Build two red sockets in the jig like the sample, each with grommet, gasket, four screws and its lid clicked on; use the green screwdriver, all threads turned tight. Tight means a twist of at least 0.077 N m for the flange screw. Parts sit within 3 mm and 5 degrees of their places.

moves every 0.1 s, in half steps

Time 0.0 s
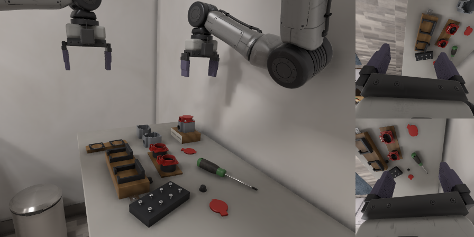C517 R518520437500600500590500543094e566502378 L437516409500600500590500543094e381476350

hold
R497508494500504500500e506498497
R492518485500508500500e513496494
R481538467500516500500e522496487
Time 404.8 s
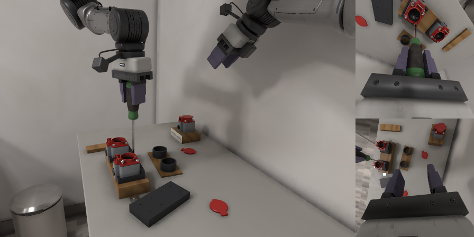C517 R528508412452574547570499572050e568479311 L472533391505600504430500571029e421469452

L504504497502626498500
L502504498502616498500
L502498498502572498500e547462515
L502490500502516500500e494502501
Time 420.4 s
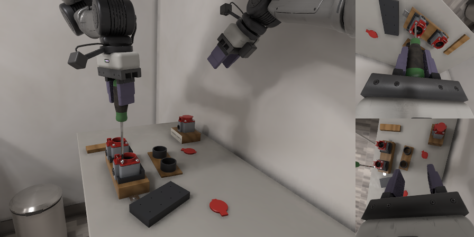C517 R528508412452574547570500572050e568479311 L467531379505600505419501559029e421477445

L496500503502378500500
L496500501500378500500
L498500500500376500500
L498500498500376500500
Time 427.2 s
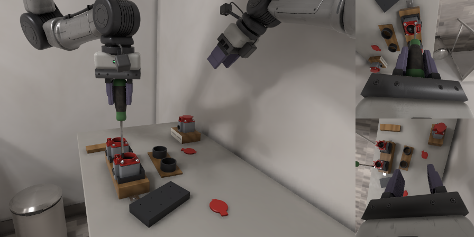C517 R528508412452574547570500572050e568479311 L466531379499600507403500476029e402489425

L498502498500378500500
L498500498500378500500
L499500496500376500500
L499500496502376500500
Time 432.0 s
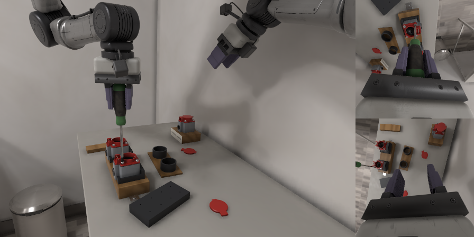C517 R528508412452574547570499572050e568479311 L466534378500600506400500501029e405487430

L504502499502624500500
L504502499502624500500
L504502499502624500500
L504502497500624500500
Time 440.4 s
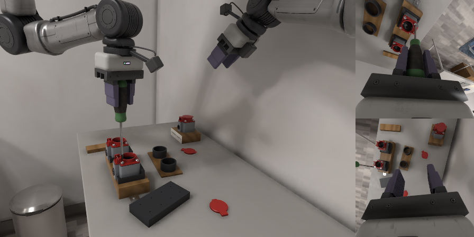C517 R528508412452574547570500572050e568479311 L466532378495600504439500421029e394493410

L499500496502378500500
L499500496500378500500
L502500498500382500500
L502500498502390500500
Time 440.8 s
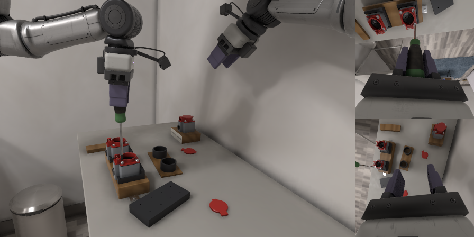C517 R528508412452574547570500572050e568479311 L466532378493600498521500402029e388496389

L502500498502390500500
L501500496500384500500
L502500498500378500500
L504498497502376500500
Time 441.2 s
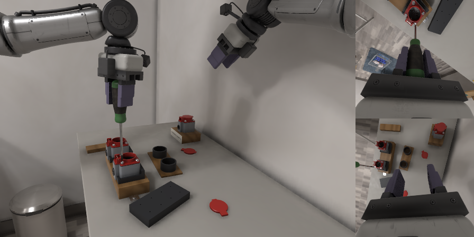C517 R528508412452574547570500572050e568479311 L466532377496600494588500452029e387494367

L504498499502376500500
L504498499502376500500
L504500499502378500500
L504498501502378500500e543456394
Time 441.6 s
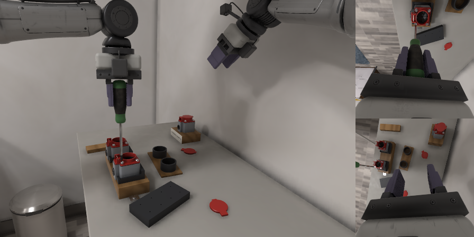C517 R528508412452574547570500572050e568479311 L466532377502600494592501538029e393487343

L504498501500378498500
L505498503500380498500e548454418
L504500501502382500500e550452432
L505498503502384502500e537464452
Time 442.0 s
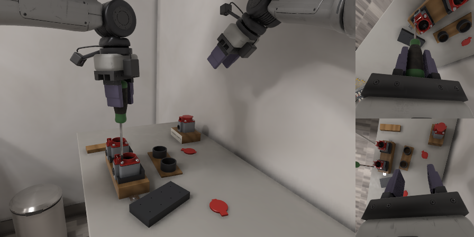C517 R528508412452574547570499572050e568479311 L467532378506600498530500595029e403477325

L502498502500404500500e525474468
L500500502500448500500
hold
hold
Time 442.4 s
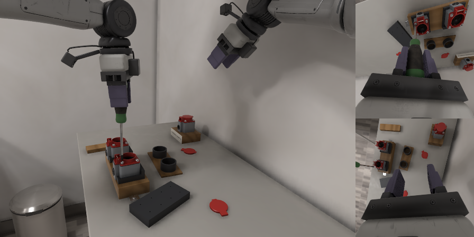C517 R528508412452574547570499572050e568479311 L467532378506600500497500600029e407473321

hold
L500508500500504498500
L500516500500516498500
L500512500502556498500e458534545
L502504500500596498500e437554578
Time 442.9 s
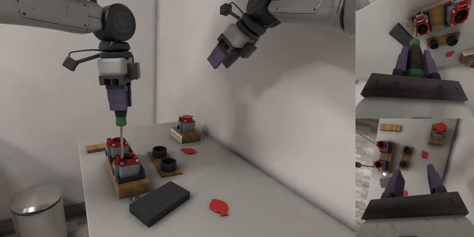C517 R528508412452574547570499572050e568479311 L467534378506600499506500600029e403476324

L500502500500618500500
L500500498500624498500e441554606
L500500498500626498500
L498502498500626498500
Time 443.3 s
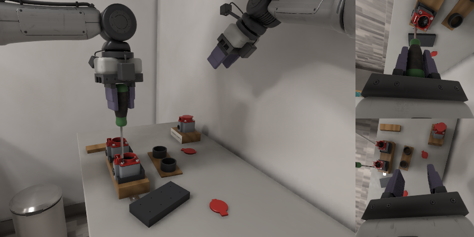C517 R528508412452574547570499572050e568479311 L467534377503600494585500553029e391488345

L498502500500624498500e469536616
L498500500500624498500
L498500500500624498500
L498502500500624500500e497516614
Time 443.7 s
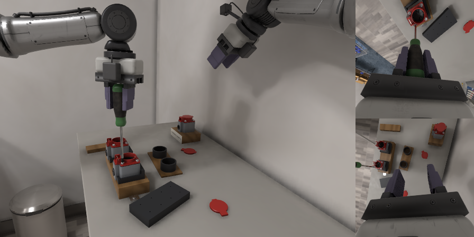C517 R528508412452574547570499572050e568479311 L466534377498600494594500466029e386494369

L498502502500624500500
L498500502500624500500
L498500502500624500500
L498500502500624500500
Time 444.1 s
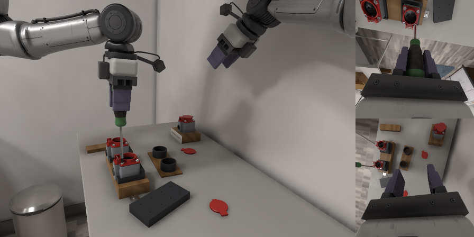C517 R528508412452574547570499572050e568479311 L466534377494600498532500405029e388495391

L501500504500622500500e528494603
L501500504500622500500
L503500504500622500500
L503500504500624500500
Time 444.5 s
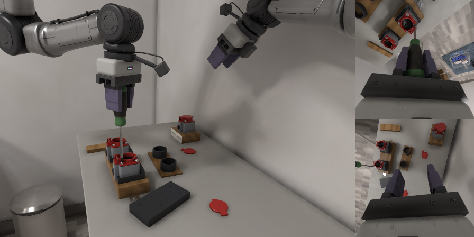C517 R528508412453574547570499572050e568479311 L466534378494600504446500416029e395493412

L504500501500624500500
L504500501500622500500
L504500501500622498500
L502500502500616498500e560462578
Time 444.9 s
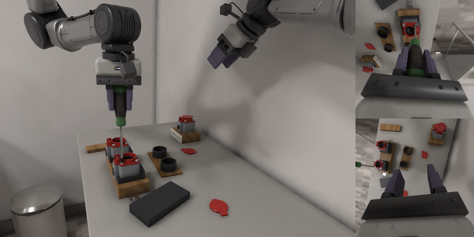C517 R528508412452574547570499572050e568479311 L466534378499600506401500489029e405488429

L502500502500574500500
L502500500502528500500
hold
hold
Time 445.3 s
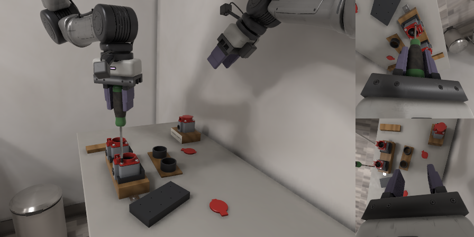C517 R528508412452574547570500572050e568479311 L466534378501600507402500522029e410484435

L502492502500494500500
L502486502500488500500
L500488500500478498500
L498494498500466500500
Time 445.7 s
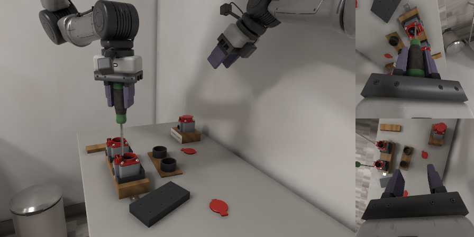C517 R528508412452574547570499572050e568479311 L466532379501600506401500513029e409485434

L498496498500452500500
L500496498500440500500
L498498500500418500500
L498498500500398500500
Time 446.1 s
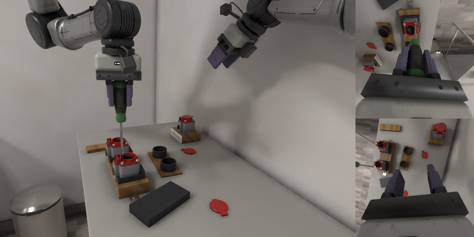C517 R528508412452574547570499572050e568479311 L466532379498600506405500469029e403489426

L498500498500388500500
L497500496502386500500
L497500496502386500500
L499500496500388500500
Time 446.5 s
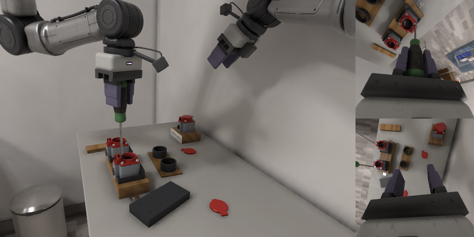C517 R528508412452574547570500572050e568479311 L466532378494600503458500409029e393494408

L500500498500388500500e471510417
L500500498500386500500
L502500498502386500500
L501500496500388500500
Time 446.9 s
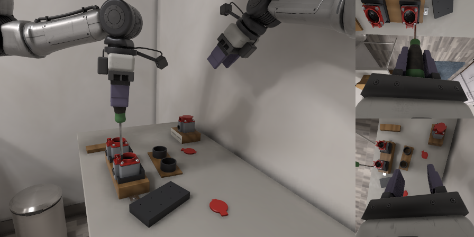C517 R528508412452574547570500572050e568479311 L465532378494600497538500408029e388496390

L504500497500388500500
L502500498500386500500e494490404
L504500497502386500500
L504500499502386500500
